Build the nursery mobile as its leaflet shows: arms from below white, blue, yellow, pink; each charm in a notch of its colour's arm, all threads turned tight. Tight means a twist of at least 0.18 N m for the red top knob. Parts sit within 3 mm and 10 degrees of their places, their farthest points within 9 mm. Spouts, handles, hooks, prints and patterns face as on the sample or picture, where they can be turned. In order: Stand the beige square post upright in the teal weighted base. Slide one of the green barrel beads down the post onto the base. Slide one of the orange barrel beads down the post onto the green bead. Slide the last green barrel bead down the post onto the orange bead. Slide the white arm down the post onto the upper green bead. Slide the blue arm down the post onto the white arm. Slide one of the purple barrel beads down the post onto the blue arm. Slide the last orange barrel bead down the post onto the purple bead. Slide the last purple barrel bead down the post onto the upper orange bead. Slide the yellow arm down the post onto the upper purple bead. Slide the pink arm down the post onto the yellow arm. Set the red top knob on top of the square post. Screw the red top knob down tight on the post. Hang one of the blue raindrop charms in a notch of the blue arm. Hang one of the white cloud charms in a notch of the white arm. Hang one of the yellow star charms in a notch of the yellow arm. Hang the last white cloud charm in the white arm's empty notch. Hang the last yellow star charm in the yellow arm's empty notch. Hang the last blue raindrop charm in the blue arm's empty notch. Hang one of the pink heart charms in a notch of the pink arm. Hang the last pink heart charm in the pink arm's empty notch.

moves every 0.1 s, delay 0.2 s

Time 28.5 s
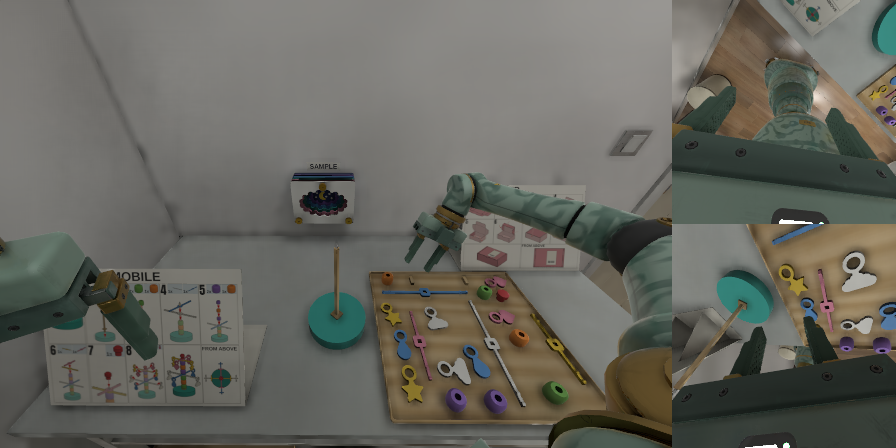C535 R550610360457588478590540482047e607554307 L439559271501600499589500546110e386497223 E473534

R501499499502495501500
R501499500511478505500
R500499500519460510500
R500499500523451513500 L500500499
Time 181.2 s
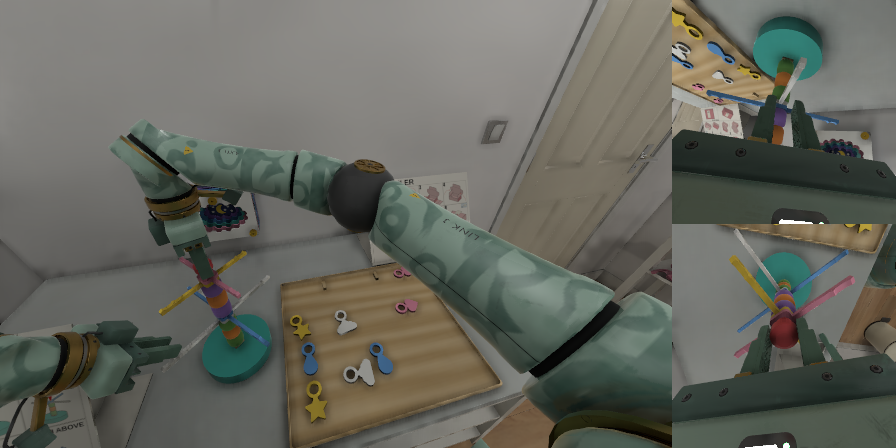C534 R435582328500600500548500412031e507538317 L423609304530579553413500549020e370564213 E473534

R500499499500557500500
R500499500500544500500
R501499500500522500500
hold
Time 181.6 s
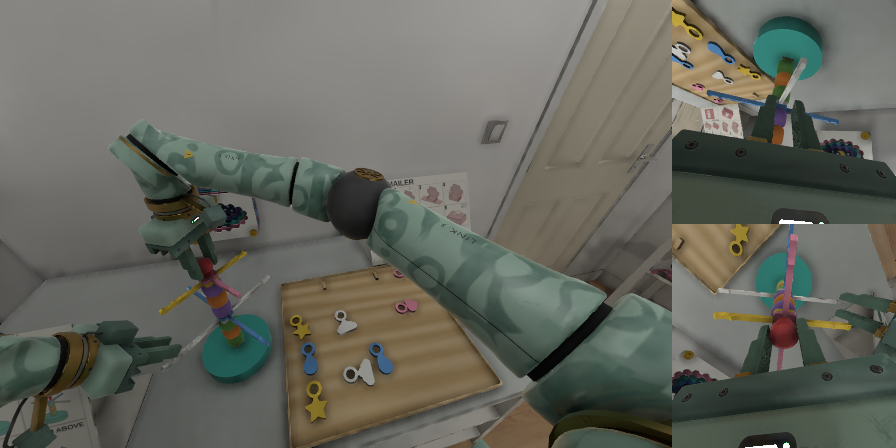C534 R435582328500600500469500405031e506540317 L423609304530579553413500549020e370564213 E473534

R501499499500501500500
hold
hold
R500499499500500500510
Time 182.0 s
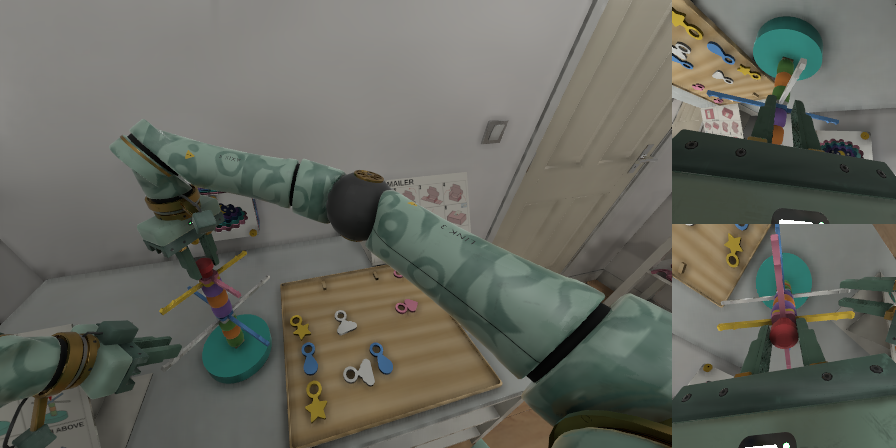C534 R435582328500600500458500409031e506541317 L423609304530579553413500549020e370564213 E473534

hold
hold
hold
R501500500500487500500
R501500500500465500500
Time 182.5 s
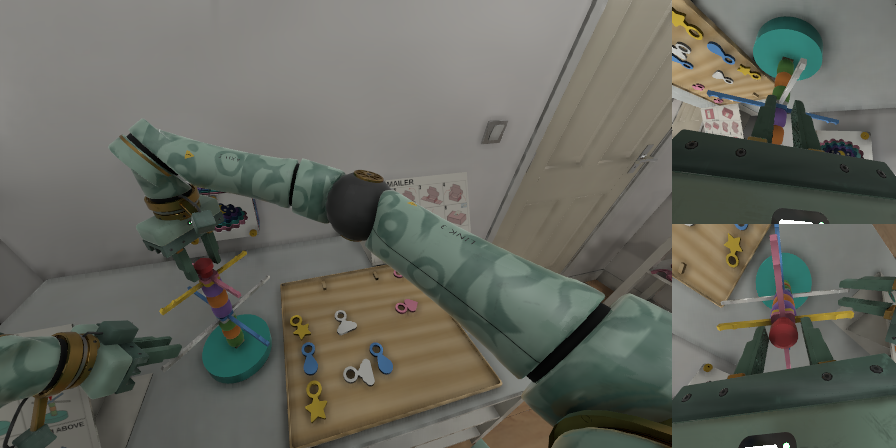C534 R435582328500600500458500409041e506541317 L423609304530579553413500549020e370564213 E473534

R501499500500449500500
R500499499500444500500
R500499499500443500500
R500499500500443500500
